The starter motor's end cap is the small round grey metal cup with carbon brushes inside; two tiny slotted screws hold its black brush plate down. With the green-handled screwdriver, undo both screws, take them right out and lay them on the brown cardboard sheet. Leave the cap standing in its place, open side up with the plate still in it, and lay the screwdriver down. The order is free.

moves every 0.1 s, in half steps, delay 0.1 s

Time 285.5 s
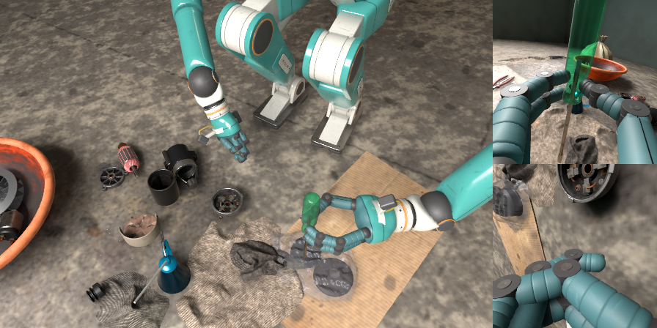C551 R494690410539581457444558559000t500516626i512464555m488463553e455612501 L526648340401497487487487598012t500513644i512487645m488482646e620587365

Rt500471519i500529468
Rt500470518m500531468
Rt500468516
Rt500466514i500529467m500531467
Rt500464511
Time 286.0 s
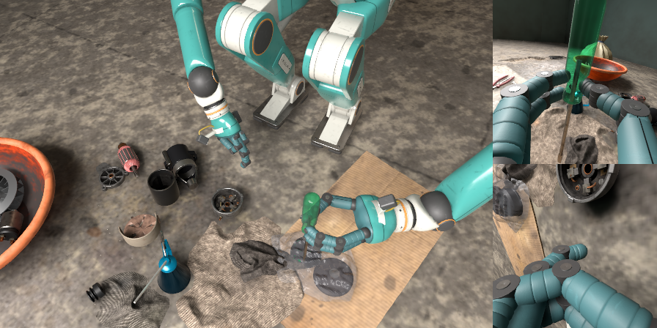C551 R494690410539581457444558559000t500499647i512464555m488463553e455612501 L526648340401497487487487598012t500513644i512487645m488482646e620587365

Rt500467508
Rt500471505
Rt500474503
Rt500477502
Rt500478502
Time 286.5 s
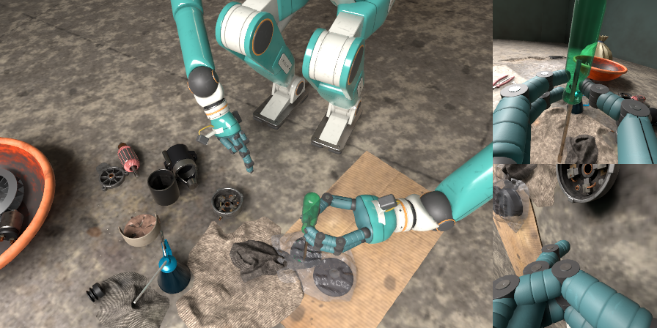C551 R494690410539581457444558559000t500480655i512463555m488463553e455612501 L526648340401497487487487598012t500513644i512487645m488482646e620587365

hold
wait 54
R502508499
R504518495499500498500
R510532489
R513546487498500497500
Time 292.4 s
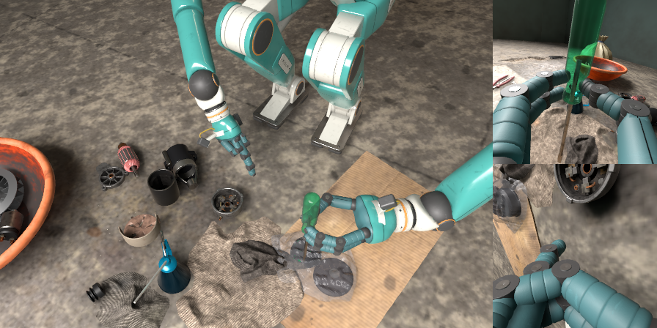C551 R496695408540581457444559558000t500480656i512463555m488463553e456613499 L526648340401497487487487598012t500513644i512487645m488482646e620587365

R516556485497500495500e499512458
R515558486e499512453
R508548490499502498500
R504536495
R502526499
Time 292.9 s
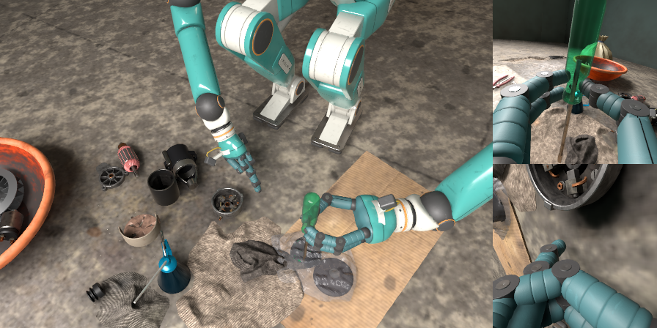C551 R498707405542579455446562558000t500480656i512463555m488463553e457616489 L526648340401497487487487598012t500513644i512487645m488482646e620587365

R500518500
hold
R498504501t500486500
hold
hold
R496508505
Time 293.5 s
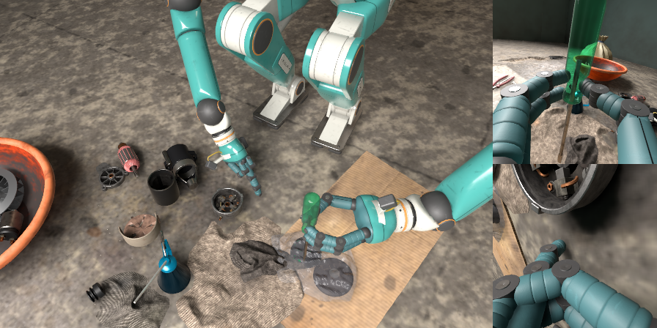C551 R499709405542578455447562558000t500480655i512463555m488463553e457616487 L526648340401497487487487598012t500513644i512487645m488482646e620587365

R494510509
R490514511504500502500
R488516515505500504500
R486518516506500506500
R486520516506500506500
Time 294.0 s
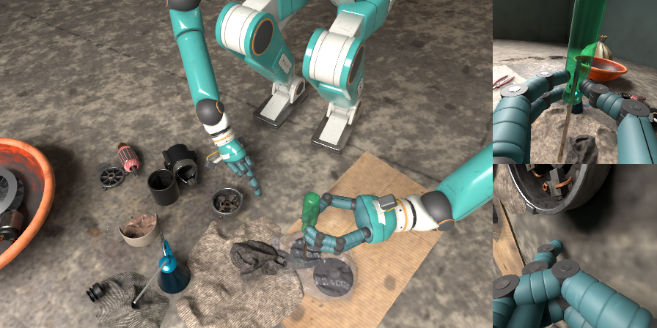C551 R497710406542579455446561558000t500473656i512464555m488463554e456616487 L526648340401497487487487598012t500513644i512487645m488482646e620587365

R486522519
R484524520508500505500
R482526521509500506500
R481528522510500508500
R482530523
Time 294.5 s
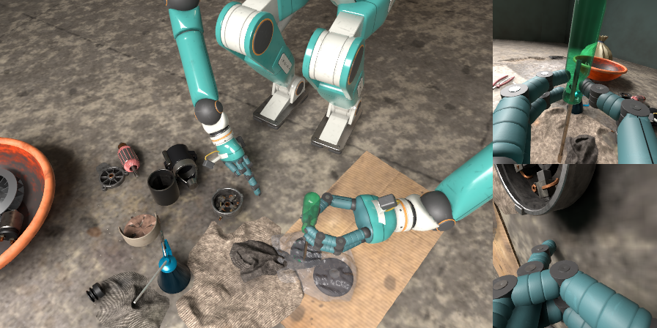C551 R496711408541580456445561558000t500466656i512463554m488462553e456615488 L526648340401497487487487598012t500513644i512487645m488482646e620587365

R482532523
Ri500529468
R484528520510500508500
hold
hold
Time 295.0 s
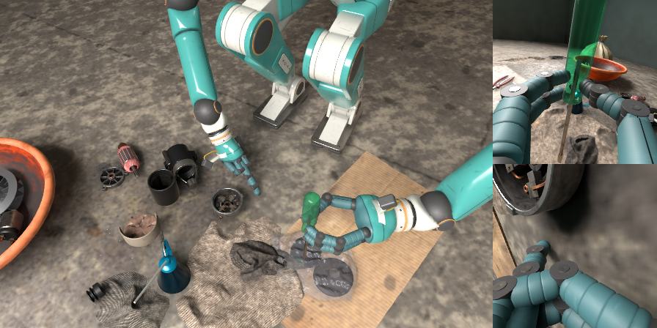C551 R495712409541580456445560558000t500460656i512463554m488462553e455615488 L526648340401497487487487598012t500513644i512487645m488482646e620587365

R484528520511500507500
R482532523513500509500
R480534524514500510500
R478536526515500512500
hold
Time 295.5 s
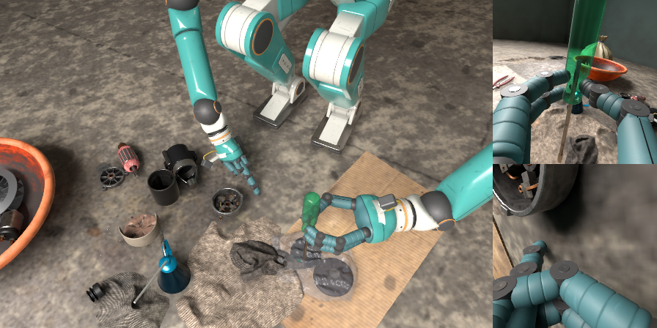C551 R494713410540581457444558559000t500453655i512463554m488462552e456615488 L526648340401497487487487598012t500513644i512487645m488482646e620587365

hold
hold
hold
R483532522514500510500
R480534524517500513500
R479536527517502513500
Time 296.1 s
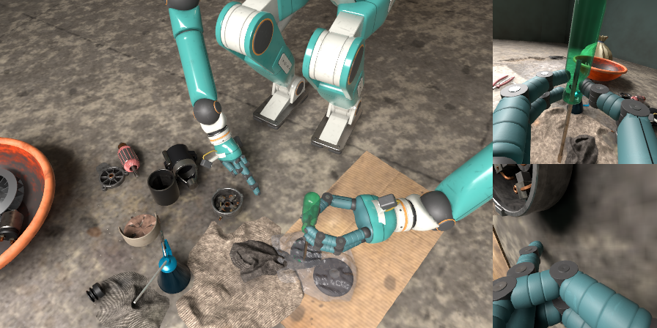C551 R494714410539582458443557559000t500450655i512463553m488462552e456615488 L526648340401497487487488598012t500513644i512487645m488482646e620587365

R478538528517502513500
hold
R480536524515500512500
hold
hold
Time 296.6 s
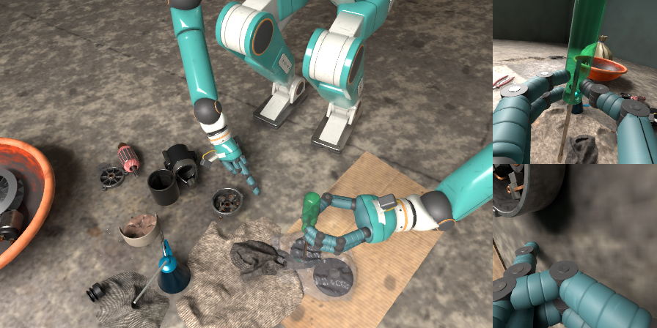C551 R493714411537583459443555560000t500446654i512463553m488462552e457616489 L526648340401497487487488598012t500513644i512487645m488482646e620587365

R480536524517500513500
R478536526520500513500
R478538528521502515500
R478538528520502516500
R478538528
hold
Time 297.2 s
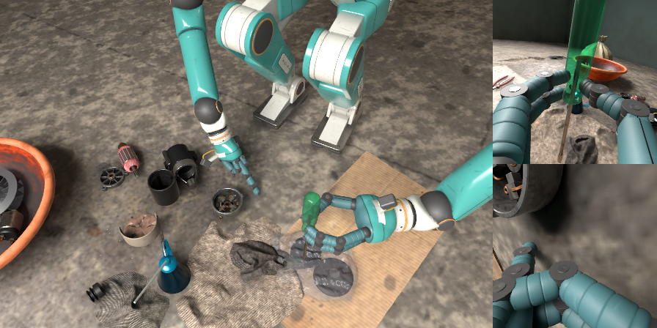C551 R493714411535585461441552562002t500444653i512463553m488462551e458616489 L526648340401497487487488598012t500513644i512487645m488482646e620587365

hold
R478540528521500515500
R476540529522500517500
R475542532522502517500
R475542532522502517500
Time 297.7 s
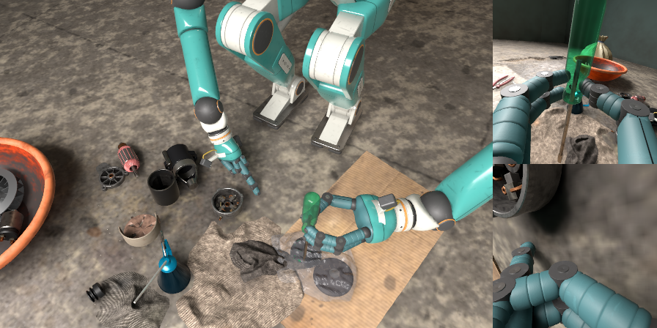C551 R492714412533587463440549563005t500441652i512463553m488462551e459616489 L526648340401497487487488598012t500513644i512487645m488482646e620587365

R475542532522502517500
hold
hold
Rt500505500
Rt500490495
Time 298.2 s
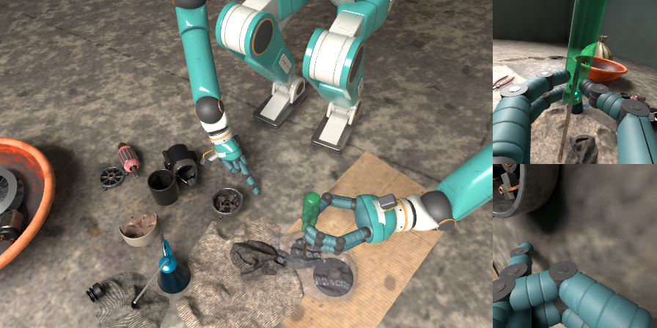C551 R492714412532588464440548564007t500438652i512463553m488462551e460616489 L526648340401497487487488598012t500513644i512487645m488482646e620587365

hold
Rt500497498
Rt500500499
Rt500499499
Rt500498498
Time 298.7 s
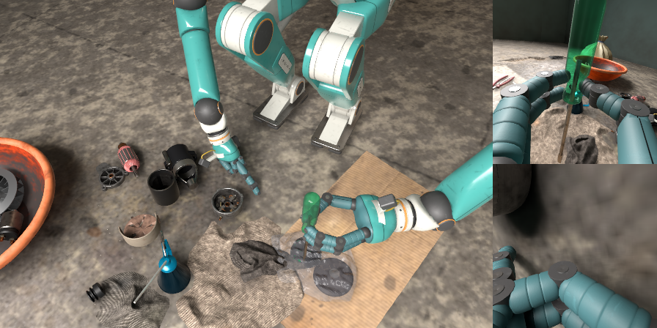C551 R489718415530590468439544566026t500419643i512462551m488461550e460616489 L526648340401497487487487598012t500513644i512487645m488482646e620587365

Rt500497497
Rt500497497
Rt500496497
Rt500496496
Rt500496496
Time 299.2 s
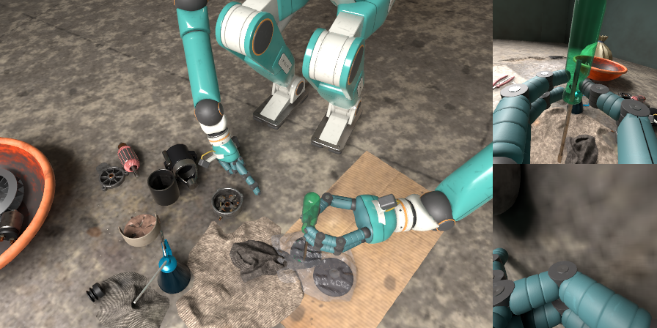C551 R489719415528591470438542567032t500413638i512462551m488461549e461616488 L526648340401497487487487598012t500513644i512487645m488482646e620587365

Rt500496496
R499502503510500508500t500495495
R498496504513500513500t500495495
R497490507518500517500t500495495e517502494
R495486508523500521500t500497496e519504488
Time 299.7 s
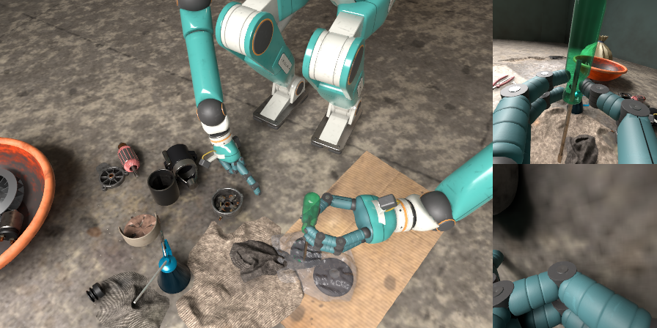C551 R488718416522595476436532569034t500410635i512461550m488460549e463617488 L526648340401497487487487598012t500513644i512487645m488482646e620587365

R494486506522500519500t500498497e520504487
R494490506516500514500t500499498
R496496505510500508500t500500499
Rt500501499
hold
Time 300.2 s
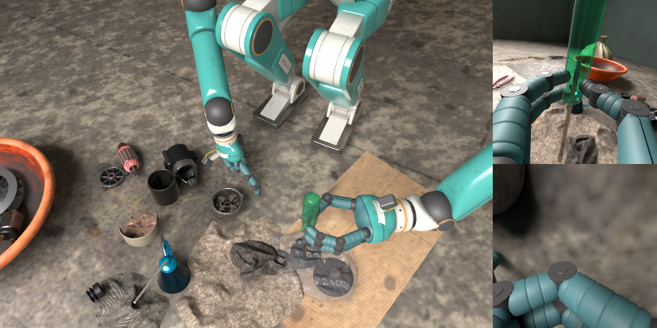C551 R488715417513598486433519572033t500411633i512461550m488460549e466617486 L526648340401497487487487598012t500513644i512487645m488482646e620587365

Rt500501499
Rt500502499i500517480m500520479
Rt500502500i500500508m500501507
Rt500503500
Rt500503500i500503509m500503508
Rt500503500i500504508m500505508
Rt500503500
Rt500504500i500505508
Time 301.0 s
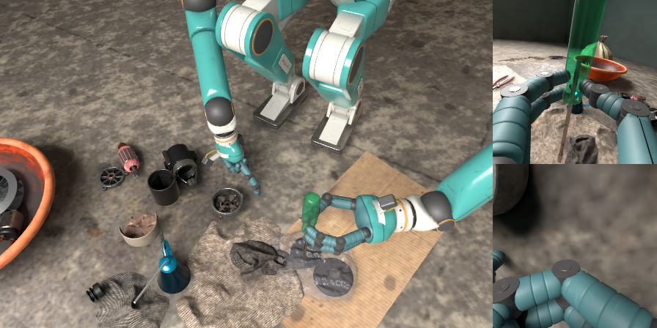C551 R488715416514598486433520572025t500416635i512457554m488457553e466617486 L526648340401497487487487598012t500513644i512487645m488482646e620587365

Rt500504500m500505508
Rt500504500
R494506509505500504500t500505500
Rt500505500
Rt500505500
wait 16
Ri500499515m500499515
Ri500497518m500497518
hold
Ri500498518m500498518
Rm500499517
Rm500499516
Ri500499517
hold
hold
hold
hold
hold
hold
hold
hold
hold
hold
hold
R494496509
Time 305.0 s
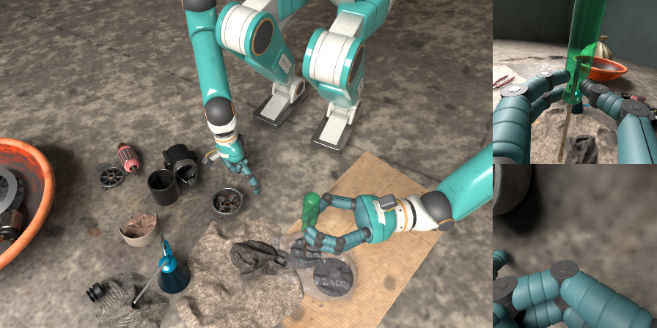C551 R488714416514598486433520572019t500418635i512454556m488452554e466617486 L526648340401497487487487598012t500513644i512487645m488482646e620587365

R494482509
R497462507
R498444501
R500436500
R500438500e492494521
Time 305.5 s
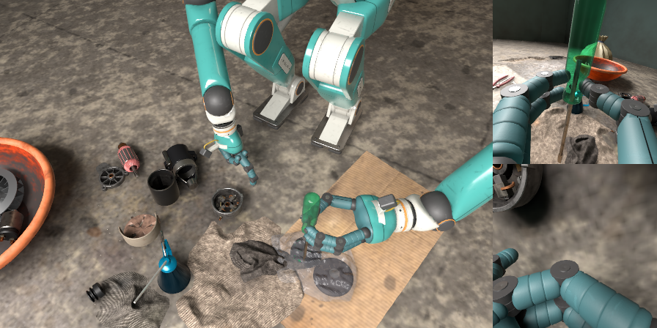C551 R487701417512598487433518572009t500427638i512454556m488453555e466616492 L526648340401497487487487598012t500513644i512487645m488482646e620587365

R500452500
R500468500
hold
R500496500
hold
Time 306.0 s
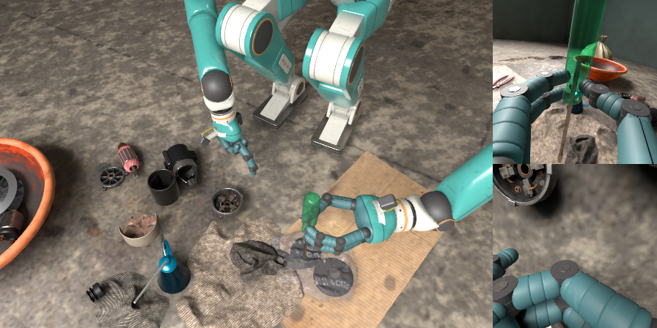C551 R487695418512598488433517572009t500427638i512454556m488453555e465615495 L526648340401497487487487598012t500513644i512487645m488482646e620587365

hold
Ri500499513m500499512
Rt500491497i500504538m500503537
Rt500484495i500535581m500532579
Rt500475491i500590596m500586597
Rt500474487i500647571m500643574
Rt500478488i500649568
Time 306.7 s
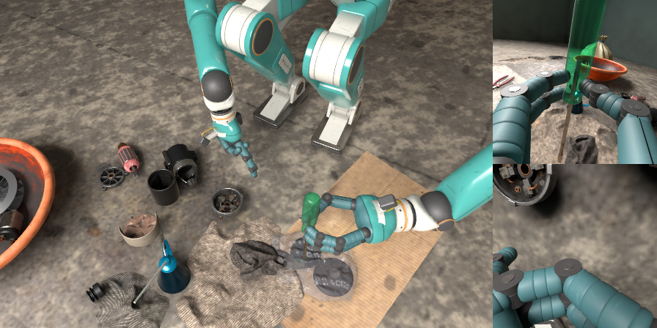C551 R487695417512598488433517572014t500418640i512450565m488449566e465615494 L526648340401497487487487598012t500513644i512487645m488482646e620587365

Rt500484488m500646569
Rt500486489m500646569
Rm500646569
Rt500485488i500650566
hold
Rm500646570
Rt500485487i500649566
Rt500486487i500650567
hold
Rm500645570
Rt500482485
Rt500483485
Rt500484486i500649567
hold
Rt500480484
Rt500481486
Rt500479484
Rt500481486
Rt500480484
Rt500482485i500649568
Rt500480483
Rt500481485m500645571
Rt500479484
Rt500481485
Rt500479484
Rt500481486
Rt500479485
Rt500481486
Rt500480485
Rt500482486
Rt500480485
Rt500481486
Rt500480485
Rt500482486
Rt500481485
Rt500480485
Rt500481486
Rt500480485
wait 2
Rt500482486
hold
Rt500481485
Rt500482487
Rt500482486
Rt500480485
Rt500482486
Rt500481486
Rt500480485
Rt500482487
hold
Rt500480485
Rt500482486
Rt500481486
Rt500480485
Rt500482487
Rt500482486
Rt500481485
Rt500482486
Rt500481486
Rt500480485
Rt500482487
Rt500481487
Rt500480486
Rt500482487
Rt500482486
Rt500481485
Rt500482486
hold
Rt500480485
Rt500482487
Rt500481486
Rt500480485
Rt500482486
Rt500482486
Rt500481485
Rt500482487
Rt500481486
Rt500480485
Rt500482487
Rt500481486
Rt500480485
Rt500482487
Rt500482486
Rt500480485
Rt500482487
Rt500481487
Rt500481485
Rt500482486
hold
Rt500480485
Rt500482487
Rt500481486
Rt500480485
Rt500482487
Rt500482486
Rt500481485
Rt500482487
Rt500481487
Rt500503499i500645572m500651568
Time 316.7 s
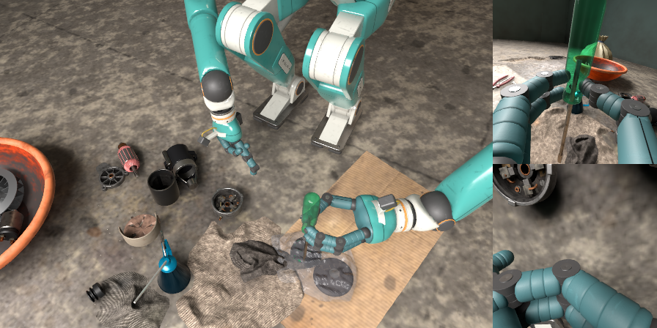C551 R487695417512598488433517572007t500423635i512448565m488447566e465615494 L526648340401497487487487598012t500513644i512487645m488482646e620587365

Rt500515504i500646572
Rt500511501i500646571m500652567
Rt500517501i500647568
Rt500526500
Rt500524498i500647565m500654560
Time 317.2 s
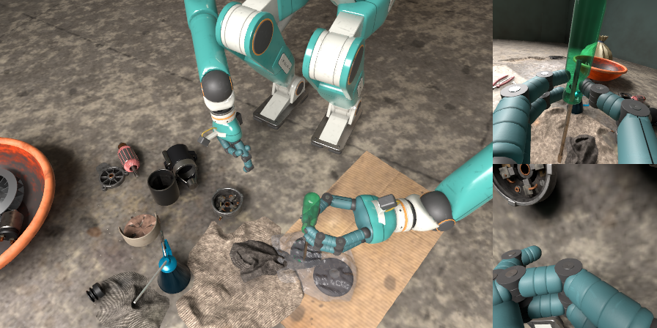C551 R487695417512598488433517572000t500473642i512447582m488445584e465615494 L526648340401497487487487598012t500513644i512487645m488482646e620587365

Rt500514496
Rt500503496
Rt500501497i500647548m500653543
Rt500500497i500647547
Rt500499497i500647547m500653542
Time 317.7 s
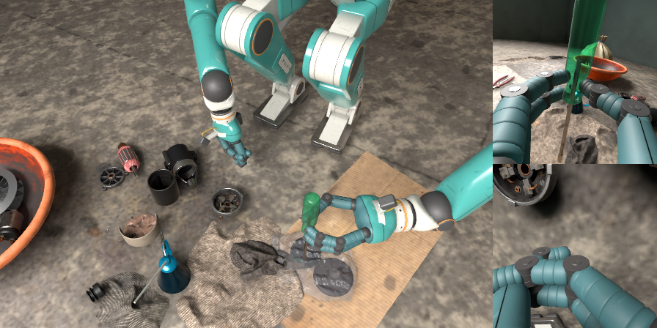C551 R487695417512598488433517572000t500488636i512448588m488446590e465615494 L526648340401497487487487598012t500513644i512487645m488482646e620587365

Rt500497499i500647546m500653541
Rt500496500i500647546
Ri500647546
Ri500647546
Ri500647546
Rt500495501i500647546
Ri500647546
Ri500647546
Rt500495501i500647546
Rt500494502i500647546
Ri500647546
Rt500494502i500647546
Rt500494502i500596564m500604562
Ri500541549m500549552
Rt500493502i500509508m500512515
Ri500508506m500508506
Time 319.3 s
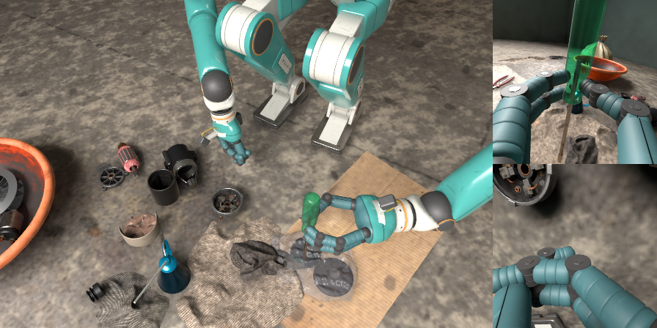C551 R487695417512598488433517572000t500494635i512452586m488451588e465615494 L526648340401497487487487598012t500513644i512487645m488482646e620587365

Rt500489504i500508506m500508506
Ri500508506m500508506
Rt500490504i500508506m500508506
Ri500508506m500508506
Rt500488504i500508506m500508506
hold
Rt500486504i500508505m500508505
Rt500485504
Rt500485504
Rt500484504i500508505m500508505
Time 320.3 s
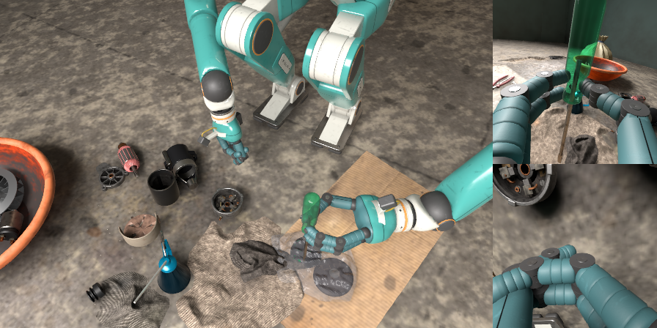C551 R487695417512598488433517572000t500491642i512455582m488454583e465615494 L526648340401497487487487598012t500513644i512487645m488482646e620587365

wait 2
Rt500485503
Rm500508505
Rt500482502i500508505
Rt500476504
Rt500468507
Rt500468507
Rt500468505
Rt500467502
Rt500466501
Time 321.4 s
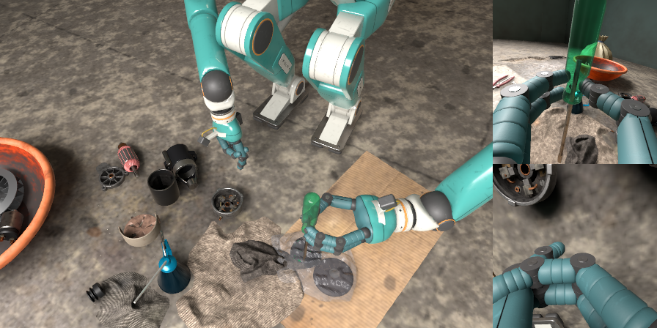C551 R487695417512598488433517572000t500474651i512455581m488454583e465615494 L526648340401497487487487598012t500513644i512487645m488482646e620587365

Rt500466499
Rt500466498
Rt500466496
Rt500467495
Rt500471494
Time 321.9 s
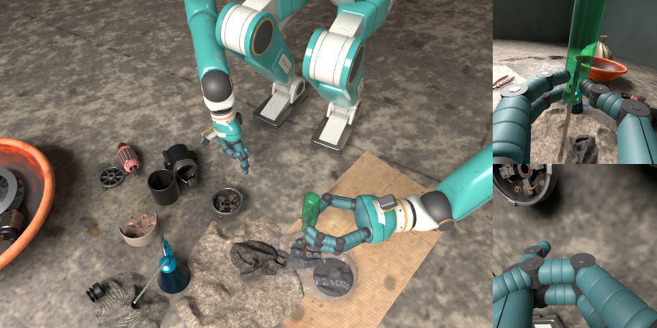C551 R487695417512598488433517572000t500456655i512455581m488454583e465615494 L526648340401497487487487598012t500513644i512487645m488482646e620587365

hold
hold
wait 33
R504508495495500496500
R510516489489500490500
R515526483483500485500
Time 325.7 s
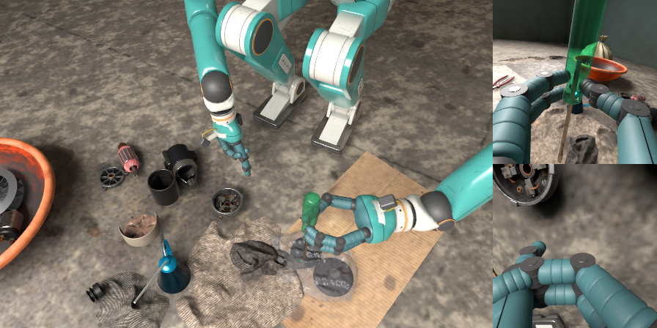C551 R489698416517597482434524571000t500455654i512455581m488454583e465615495 L526648340401497487487487598012t500513644i512487645m488482646e620587365

R521536477478498481500
R523540473474498478500
R523540473476500477500e479502485
R516538480482502483500
R508536490489500490500
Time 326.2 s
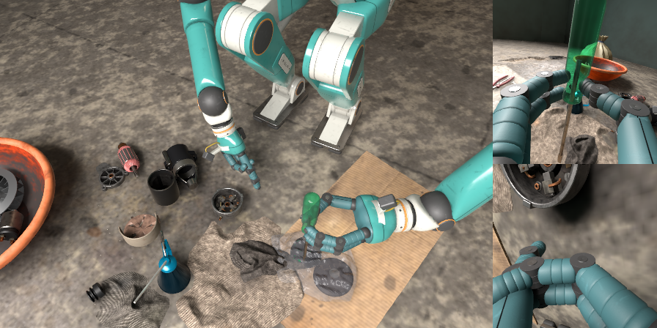C551 R495708409533588465440548564000t500455654i512455581m488454583e462616491 L526648340401497487487487598012t500513644i512487645m488482646e620587365

R504528495494500494500
R499520498
R500510500
Rt500477494
Rt500476494
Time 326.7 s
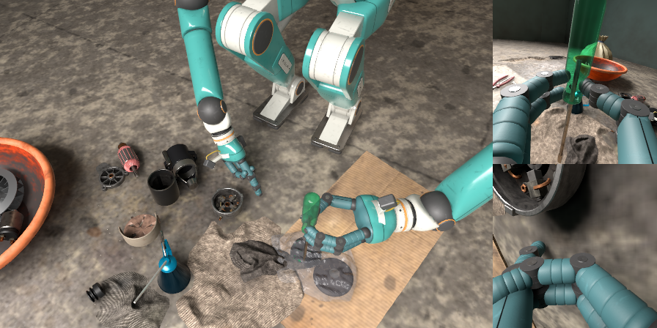C551 R495712409535586463441550563000t500452654i512455581m488454583e461616489 L526648340401497487487487598012t500513644i512487645m488482646e620587365

hold
R501502502501500502500
R498504504t500481494 Lt500472484i500520491m500523490
R494506506501500502500t500483494
R491508508504500502500t500486495
R490512511505500504500t500486495
